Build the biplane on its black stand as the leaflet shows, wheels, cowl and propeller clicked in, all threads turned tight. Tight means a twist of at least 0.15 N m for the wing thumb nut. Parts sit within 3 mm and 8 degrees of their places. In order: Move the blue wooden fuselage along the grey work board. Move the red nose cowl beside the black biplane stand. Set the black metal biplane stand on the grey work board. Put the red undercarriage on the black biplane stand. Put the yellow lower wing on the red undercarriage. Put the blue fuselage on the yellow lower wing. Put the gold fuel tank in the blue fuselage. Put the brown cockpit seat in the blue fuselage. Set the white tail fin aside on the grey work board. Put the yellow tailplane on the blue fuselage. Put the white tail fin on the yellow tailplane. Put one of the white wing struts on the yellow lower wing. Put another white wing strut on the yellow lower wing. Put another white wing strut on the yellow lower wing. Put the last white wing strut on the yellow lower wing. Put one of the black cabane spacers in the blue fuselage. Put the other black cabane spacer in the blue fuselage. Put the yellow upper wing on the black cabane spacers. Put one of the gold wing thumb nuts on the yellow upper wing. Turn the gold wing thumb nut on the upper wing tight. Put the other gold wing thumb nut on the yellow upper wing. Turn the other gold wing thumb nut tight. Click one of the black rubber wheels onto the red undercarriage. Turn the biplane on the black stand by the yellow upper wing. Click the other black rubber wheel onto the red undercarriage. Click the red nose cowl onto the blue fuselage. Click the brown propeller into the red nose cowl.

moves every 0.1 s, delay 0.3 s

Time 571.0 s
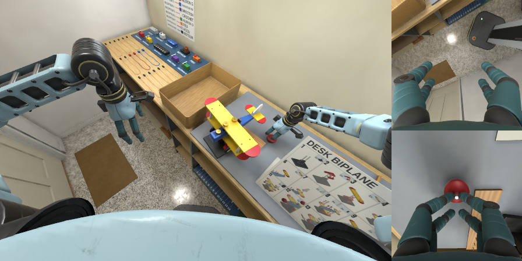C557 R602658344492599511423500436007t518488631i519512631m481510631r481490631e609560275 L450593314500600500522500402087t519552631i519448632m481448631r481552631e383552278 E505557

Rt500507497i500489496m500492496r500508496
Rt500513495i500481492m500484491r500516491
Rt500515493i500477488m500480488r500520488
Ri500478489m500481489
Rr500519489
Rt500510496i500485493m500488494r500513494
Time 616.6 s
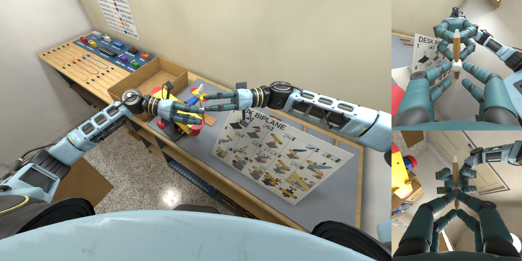C557 R510582328401511497495430429000t518492631i519508631m481506631r481494631e612560271 L502590321598511481493432427018t518517631i519483631m481483631r481517631e398590275 E505557

Lm500504500r500496500
Lm500504500r500496500
Lm500504500r500496500
Lm500504500r500496500
Li500501500m500504500r500496500
Lm500504500r500496500
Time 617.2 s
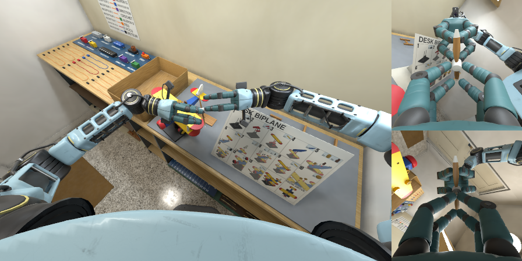C557 R510582328401511497495430429000t518492631i519508631m481506631r481494631e612560271 L502590321598511481493432427018t518517631i519483631m481490631r481510631e398590275 E505557

Lt500499500i500502500m500501500r500499500
Lt500488496i500518493m500515492r500484492
Lt500478490i500532482m500529480r500470480
Lt500473484i500539472m500537470r500463470
Lt500474485
Lt500480490i500533480m500530479r500470479
Lt500486494i500525487m500523486r500477486
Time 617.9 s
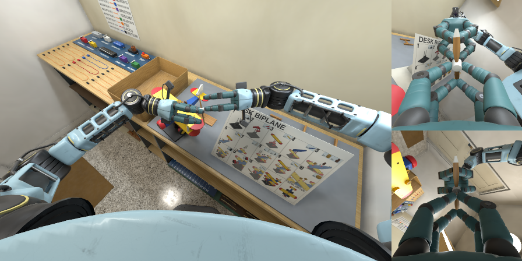C557 R510582328401511497495430429000t518492631i519508631m481506631r481494631e612560271 L502590321598511481493432427011t518514630i519486631m481495630r481505630e398590275 E505557

Lt500490496i500520491m500517491r500483490
hold
hold
hold
hold
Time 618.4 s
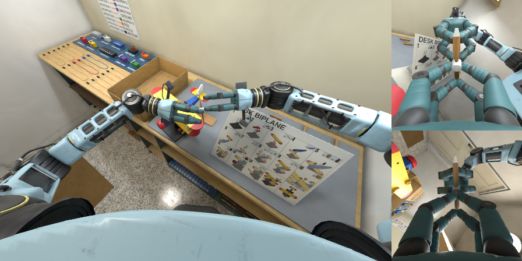C557 R510582328401511497495430429000t518492631i519508631m481506631r481494631e612560271 L502590321598511481493432427012t518514630i519486631m481495630r481505630e398590275 E505557

hold
hold
hold
Rt500502499i500496498m500496498r500504498
Rt500499500i500500499m500501500r500501500
Rt500498500i500502500m500502500r500498500
Rt500496500i500504500m500504500r500496500
Rt500490500i500510500m500511500r500488500
Rt500492501i500508500
Rt500495500m500507499r500492500
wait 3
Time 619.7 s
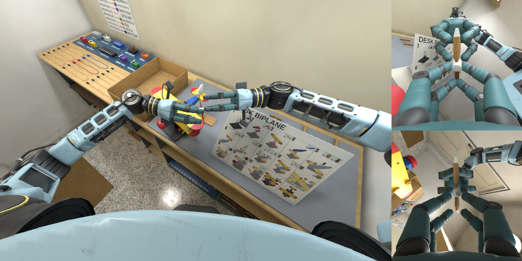C557 R510582328401511497495430429018t518483631i519517631m481517632r481484632e612560271 L502590321598511481493432427012t518514630i519486631m481495630r481505630e398590275 E505557

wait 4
R501500498
hold
hold
hold
R512498499t500493501i500506500m500506501r500494500 L491506499497497501500
R523497501500500498500t500482501i500518500m500518501r500482500 L482514500494495502500
R522495507502501491500t500471500i500529500m500529500r500471500 L469524501489491502500e480493479
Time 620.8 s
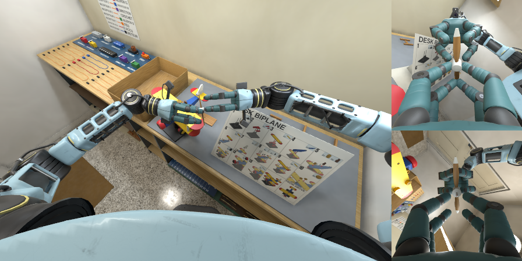C557 R511582328401511497495430429020t518482631i519518631m481518631r481482631e612560271 L502590321598511481493432427012t518514630i519486631m481495630r481505630e398590275 E505557

R511494514503502483500t500467499i500534499m500534499r500466499 L461531502486488502500
R492495520505504475500i500525499r500475499 L455536503484486501500
R475496523506505471500m500515499 L452539503483486501500t501487495i500522489m500520489r500480489
R466496524507506469500 L452539504482486499500t501485493i500526486m500524485r500477485
R463496524507507468500 L452539503482486498500t500482492i500530483m500527482r500473482
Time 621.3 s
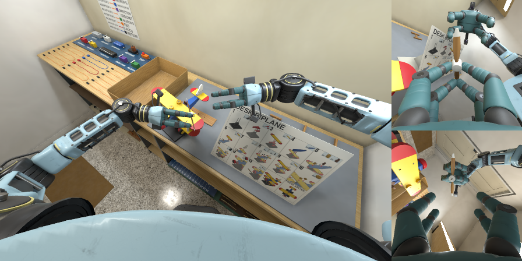C557 R516581333404527499482434428090t518446631i519552632m481552632r481448632e613553271 L489601323599512493505421439012t518514630i519486631m481495630r481505630e389587265 E505557

R463496523508507468500 L453539503482486497500t500479490i500533479m500530478r500470478
R464497523508507468500e439437526 L454539502483486496500t500477488i500536476m500533475r500467475
R464500523508507468500 L454539502483486494500t500475486i500539472m500536471r500464471
R464507523508508469500 L454538503483487493500
R467525521508507472500 L454538503483487491500
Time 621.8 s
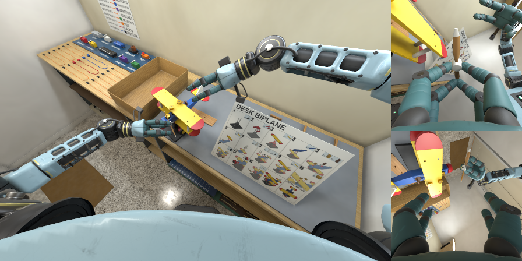C557 R502581344427568511449458425099t518442631i519557631m481558631r481442631e596530285 L468618325599509511513407465011t519514630i519486630m481495630r481505630e384585254 E505557

R471544518508506476500 L456538504483488490500
R477560514506505481500 L465535507485490490500
R483566510505504485500 L478529511488492492500
R488563506504502490500 L495517515493495495500
R492556503503501493500e473532510 L507507515496497498500
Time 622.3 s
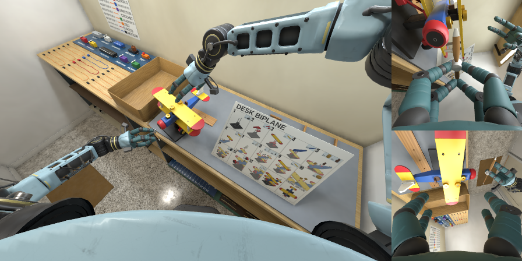C557 R489594354461589525431490428099t518442631i519558631m481558631r481442631e565519292 L449635328596501529504400492011t519513629i519486630m481495630r481505630e388591250 E505557

R496543500e486532510 L510501510t500478488i500537475m500533474r500467474
R499532497e495527508 Lt500483493i500530483m500526483r500474483
R500518497e499518505 L503499500500500500500t500489496i500521489m500518489r500481489
Lt500490496i500520490m500517490r500483490
R501502498500501500500 Lt500489496
